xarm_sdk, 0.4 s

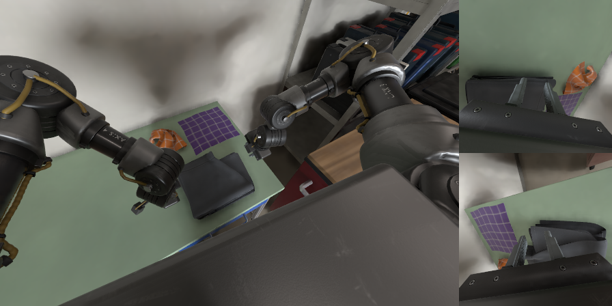R 461 -260 940, 42 5 -91, -90 -13 -42, 36. L 413 96 940, 41 5 -91, 90 12 42, 36. Base. Head -22 56. Camera 118 -26 1517, 52 -21 -83, -37 -93 0
right.set_servo_cartesian([461.4, -259.7, 939.9, -155.0, -0.3, -82.2])
right.set_gripper_position(281)
left.set_servo_cartesian([412.5, 96.2, 940.1, 155.4, -0.1, 97.4])
left.set_gripper_position(275)
base.move(0.0, 0.0, 0.0)
head.move(-21.9, 55.9)

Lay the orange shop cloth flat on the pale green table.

right.set_servo_cartesian([460.2, -260.0, 940.5, -154.9, -0.3, -82.2])
left.set_servo_cartesian([411.2, 95.8, 940.7, 155.3, -0.1, 97.4])
base.move(96.6, -0.1, -0.1)
